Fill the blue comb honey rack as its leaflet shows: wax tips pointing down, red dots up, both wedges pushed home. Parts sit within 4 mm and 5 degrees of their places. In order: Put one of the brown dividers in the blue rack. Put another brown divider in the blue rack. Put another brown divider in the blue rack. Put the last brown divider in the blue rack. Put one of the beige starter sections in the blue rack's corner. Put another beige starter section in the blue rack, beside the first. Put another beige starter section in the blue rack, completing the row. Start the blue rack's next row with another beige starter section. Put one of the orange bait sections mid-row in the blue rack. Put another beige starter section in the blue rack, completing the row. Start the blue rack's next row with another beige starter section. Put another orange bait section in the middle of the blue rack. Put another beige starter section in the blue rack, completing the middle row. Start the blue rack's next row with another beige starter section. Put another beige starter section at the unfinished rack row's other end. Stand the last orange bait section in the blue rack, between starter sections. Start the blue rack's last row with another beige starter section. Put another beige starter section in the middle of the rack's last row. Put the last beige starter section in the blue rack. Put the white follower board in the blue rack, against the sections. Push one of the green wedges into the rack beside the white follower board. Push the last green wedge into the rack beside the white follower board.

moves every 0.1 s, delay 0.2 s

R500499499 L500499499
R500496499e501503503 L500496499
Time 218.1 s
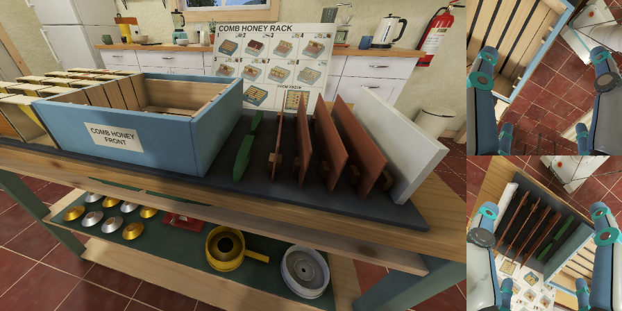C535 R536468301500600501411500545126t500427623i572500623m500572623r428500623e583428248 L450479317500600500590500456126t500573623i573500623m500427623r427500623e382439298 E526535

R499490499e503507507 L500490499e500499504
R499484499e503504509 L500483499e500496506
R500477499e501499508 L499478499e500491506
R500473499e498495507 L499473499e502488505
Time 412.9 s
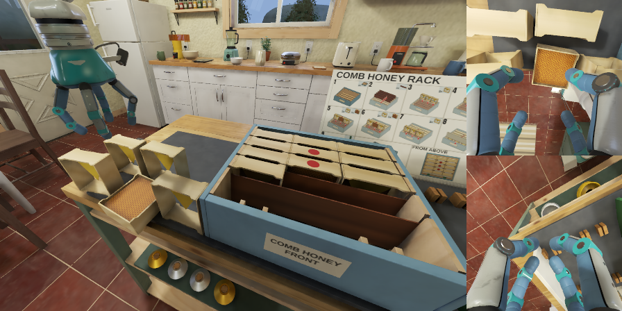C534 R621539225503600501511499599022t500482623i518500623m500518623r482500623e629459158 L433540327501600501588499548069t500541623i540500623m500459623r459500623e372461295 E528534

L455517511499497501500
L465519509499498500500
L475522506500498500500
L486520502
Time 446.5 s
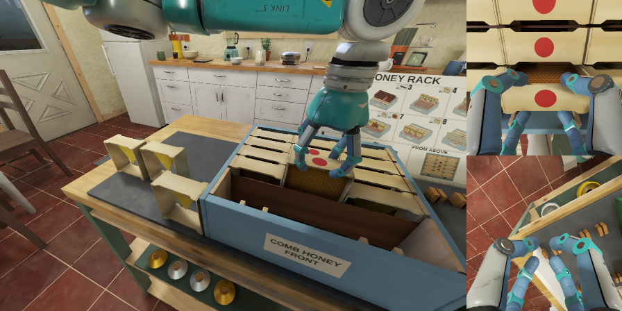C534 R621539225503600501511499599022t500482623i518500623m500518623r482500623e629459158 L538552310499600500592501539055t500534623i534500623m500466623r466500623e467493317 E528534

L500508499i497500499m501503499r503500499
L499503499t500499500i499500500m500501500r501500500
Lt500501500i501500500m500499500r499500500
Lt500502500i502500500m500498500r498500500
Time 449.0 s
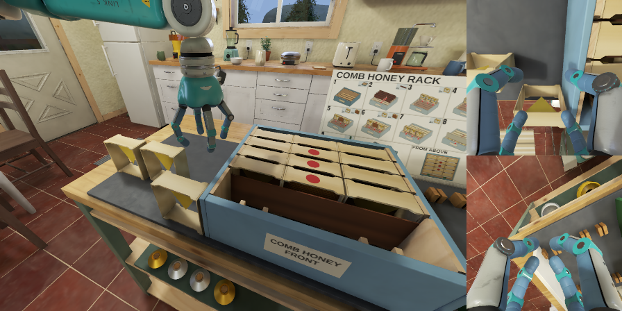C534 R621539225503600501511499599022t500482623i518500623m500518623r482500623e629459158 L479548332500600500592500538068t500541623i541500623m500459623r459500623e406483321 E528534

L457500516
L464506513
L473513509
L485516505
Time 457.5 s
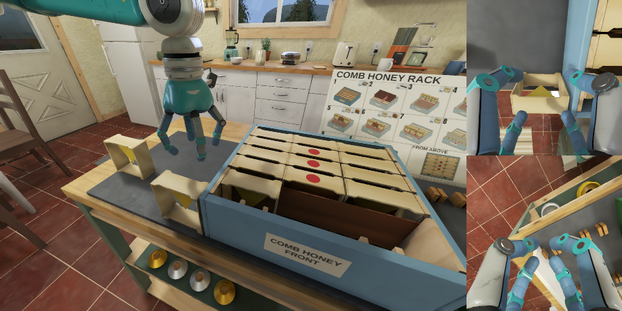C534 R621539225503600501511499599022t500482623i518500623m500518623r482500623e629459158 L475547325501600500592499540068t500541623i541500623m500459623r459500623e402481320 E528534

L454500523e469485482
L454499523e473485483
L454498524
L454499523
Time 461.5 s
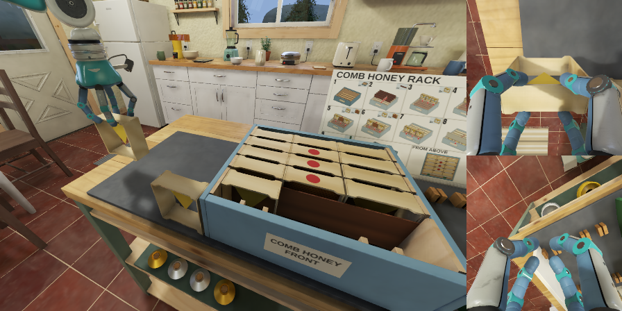C534 R621539225503600501511499599022t500482623i518500623m500518623r482500623e629459158 L425538351500600500592500540055t500534623i534500623m500465623r465500623e376462301 E528534

L535479482e509497509
L544493478
L548499476
L548499476
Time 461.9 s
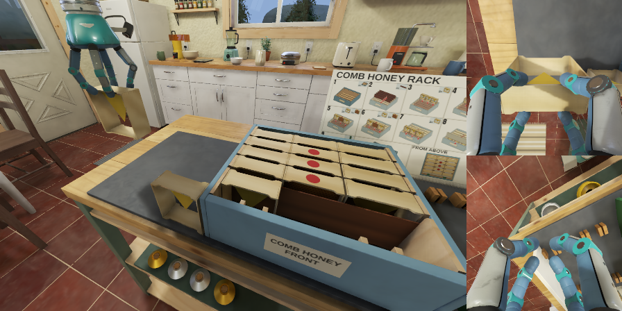C534 R621539225503600501511499599022t500482623i518500623m500518623r482500623e630459158 L437525345500600500592500540055t500534623i534500623m500465623r465500623e380461305 E528534

L548498476
L548499476
L548499476e534511523
L548499476e539509522
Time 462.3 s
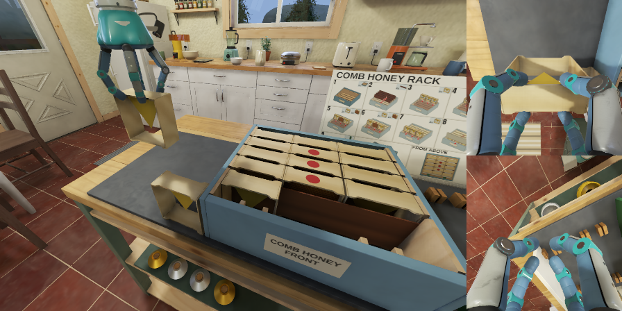C534 R621539225503600501511499599022t500482623i518500623m500518623r482500623e630459158 L458525335500600500592500540055t500534623i534500623m500465623r465500623e392467315 E528534

L547499476
L548498476
L548498476
L548499475
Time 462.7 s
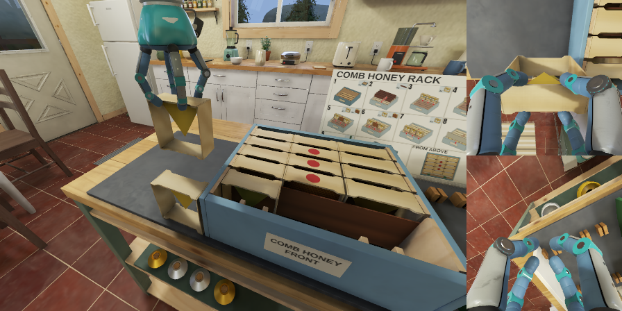C534 R621539225503600501511499599022t500482623i518500623m500518623r482500623e629459158 L480525324500600500592500540055t500534623i534500623m500465623r465500623e410471324 E528534

L547499475
L547499476
L547499476
L547499476
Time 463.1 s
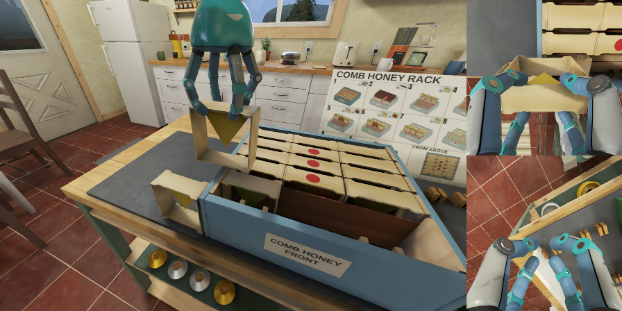C534 R621539225503600501511499599022t500482623i518500623m500518623r482500623e629459158 L501525314500600500592500540055t500534623i534500623m500465623r465500623e434474327 E528534

L547498476
L545499477
L537500480
L528502485
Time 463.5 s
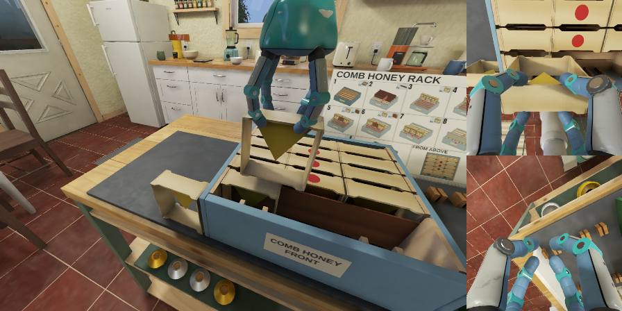C534 R621539225503600501511499599022t500482623i518500623m500518623r482500623e629459158 L522525303500600500592501540055t500534623i534500623m500465623r465500623e456475324 E528534

L517507491
L508510495
L502507498
hold
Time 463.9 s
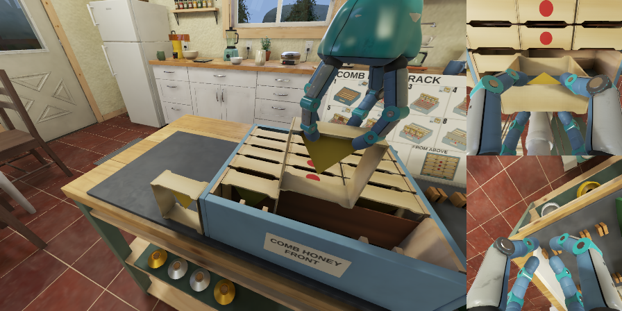C534 R621539225503600501511499599022t500482623i518500623m500518623r482500623e629459158 L533528298500600499592500540055t500534623i534500623m500465623r465500623e465477321 E528534

hold
hold
L500498499
L501499499
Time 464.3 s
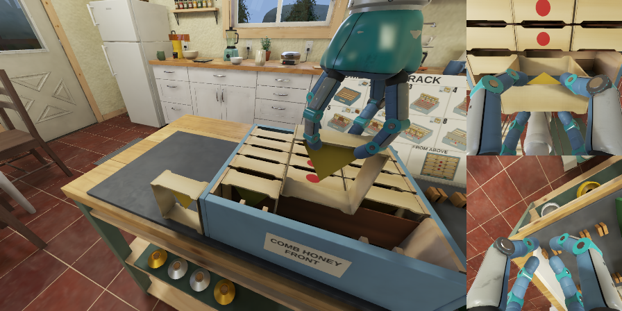C534 R621539225503600501511499599022t500482623i518500623m500518623r482500623e629459158 L534529298500600500592500540055t500534623i534500623m500465623r465500623e465477321 E528534

L501503499
L500508499
L498511500
L498512500
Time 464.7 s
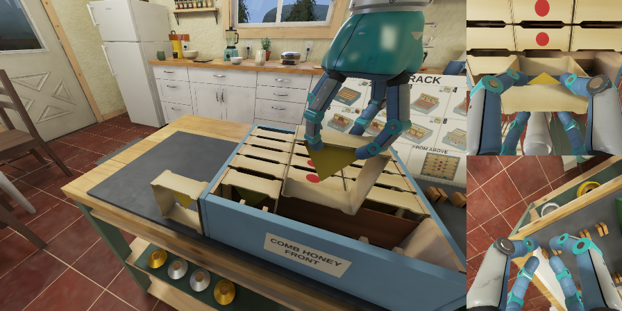C534 R621539225503600501511499599022t500482623i518500623m500518623r482500623e629459158 L534531298500600500592500540055t500534623i534500623m500465623r465500623e466478321 E528534

L497515500
L497520500
L499530500
L500538499
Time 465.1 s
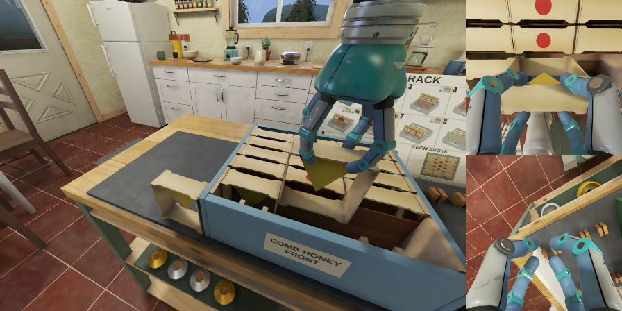C534 R621539225503600501511499599022t500482623i518500623m500518623r482500623e629459158 L533538298500600500592500540055t500534623i534500623m500465623r465500623e465483321 E528534

L500538499
L499531500
L499521499
L500511499t500498499i498500500m499502500r503500499
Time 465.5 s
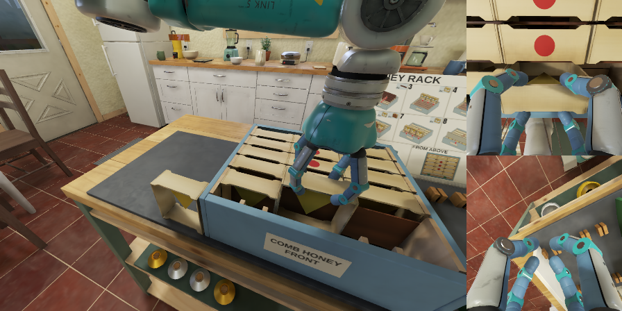C534 R621539225503600501511499599022t500482623i518500623m500518623r482500623e629459158 L533554298500600500592500540055t500534623i534500623m500465623r465500623e465491319 E528534

Lt500499500i499500500m500501500r501500500
Lt500501500i501500500m500499500r499500500
Lt500502500i502500500m500498500r498500500
Lt500503500i503500500m500497500r497500500
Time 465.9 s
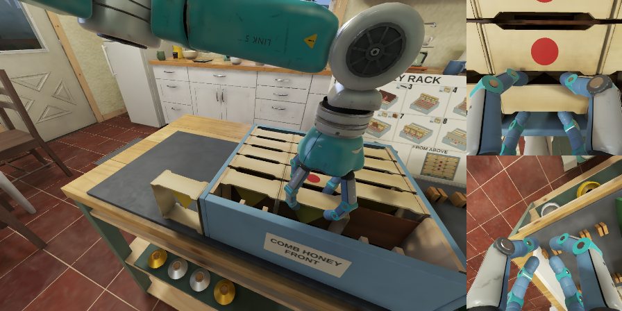C534 R621539225503600501511499599022t500482623i518500623m500518623r482500623e629459158 L533559298500600500592500540056t500534623i535500623m500465623r465500623e465493318 E528534

Lt500502500m500498500r498500500
L499499500i501500500m500499500
hold
hold
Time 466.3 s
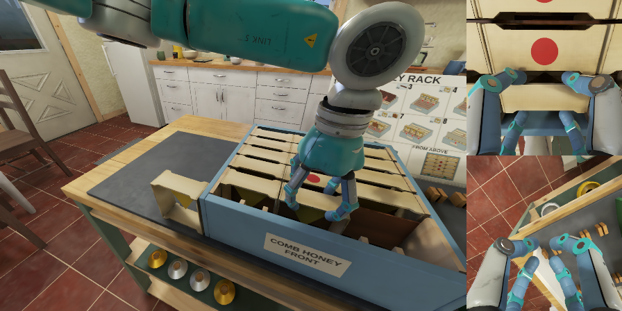C534 R621539225503600501511499599022t500482623i518500623m500518623r482500623e629459158 L533558298500600500592500540061t500537623i537500623m500463623r463500623e465493318 E528534

hold
L500490499t500504500i504500500m500496500r496500500
L498481500
L487474502
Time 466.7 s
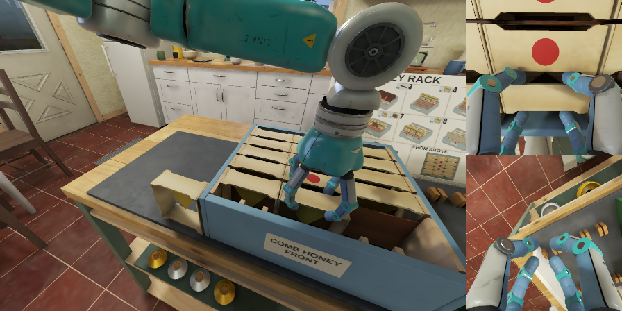C534 R621539225503600501511499599022t500482623i518500623m500518623r482500623e629459158 L533558298500600500592500540061t500537623i537500623m500463623r462500623e465492318 E528534

L473472505
L461481507
L452493509500501500500
L448499509
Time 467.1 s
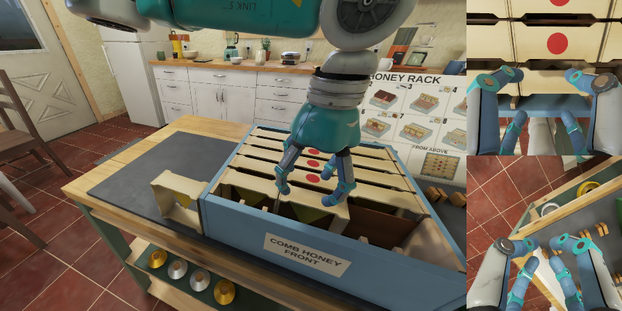C534 R621539225503600501511499599022t500482623i518500623m500518623r482500623e629459158 L525548300500600500592500540068t500540623i541500623m500459623r459500623e454487323 E528534

L447500509
L448499509500501501500
L449499509
L449499509500501500500
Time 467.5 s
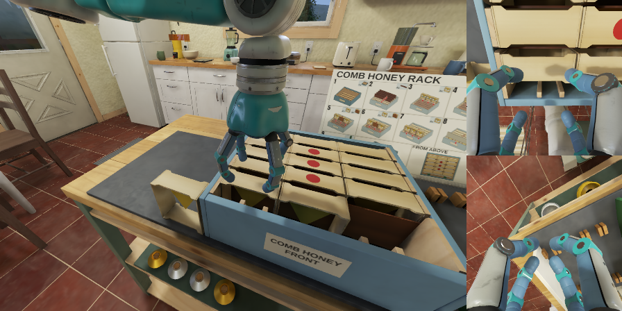C534 R621539225503600501511499599022t500482623i518500623m500518623r482500623e629459158 L502547304500600500592500539068t500540623i541500623m500459623r459500623e431485326 E528534

L450500509e448486491
L458506507500501500500
L468512505
L481516503
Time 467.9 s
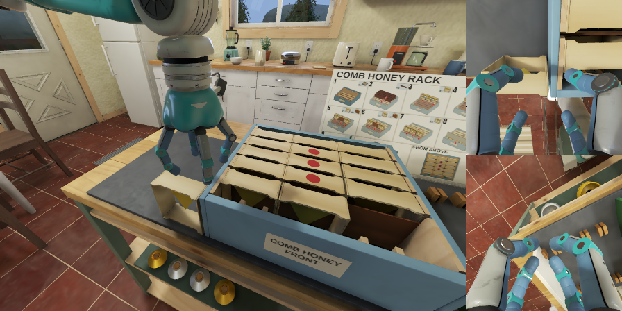C534 R621539225503600501511499599022t500482623i518500623m500518623r482500623e630459158 L480548308501600500593499538068t500540623i541500623m500459623r459500623e409480323 E528534

L492515501
L498509500
hold
hold
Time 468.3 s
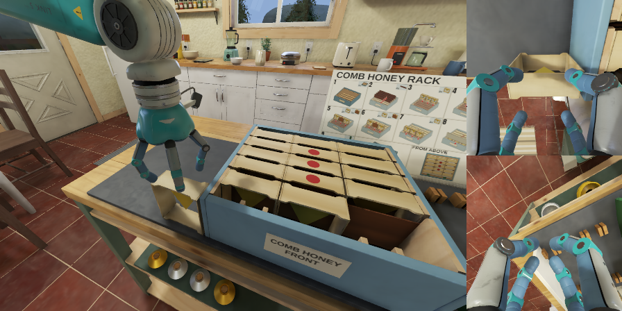C534 R621539225503600501511499599022t500482623i518500623m500518623r482500623e629459158 L473555309500600500593500537068t500540623i541500623m500459623r459500623e404482321 E528534

hold
L500501499
L501505499
L500509499
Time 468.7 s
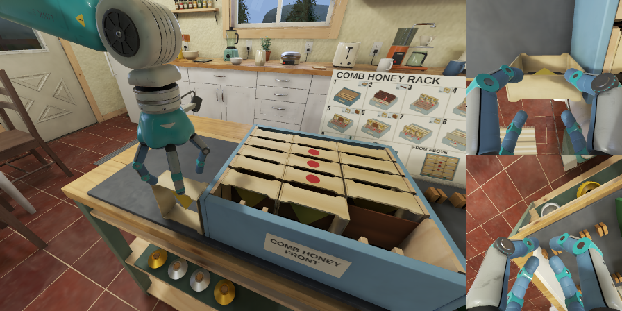C534 R621539225503600501511499599022t500482623i518500623m500518623r482500623e629459158 L473556309500600500593500537068t500540623i541500623m500459623r459500623e405483321 E528534

L500511500
L499509500
L499506499
L500502499500500500500
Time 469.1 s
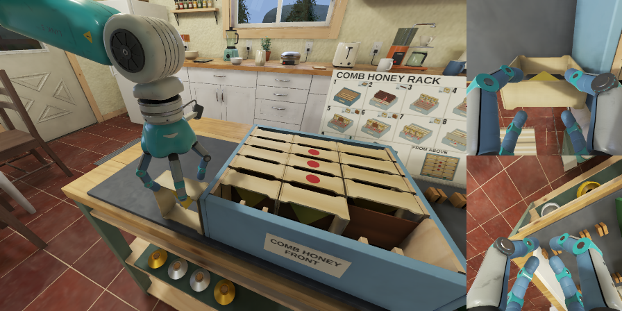C534 R621539225503600501511499599022t500482623i518500623m500518623r482500623e629459158 L473560309500600500593500537068t500540623i541500623m500459623r459500623e405486321 E528534

hold
hold
Lt500496500i496500500m500504500r504500500
Lt500495500i490500500m500511500r511500500
Lt500495500i493500500m500510500
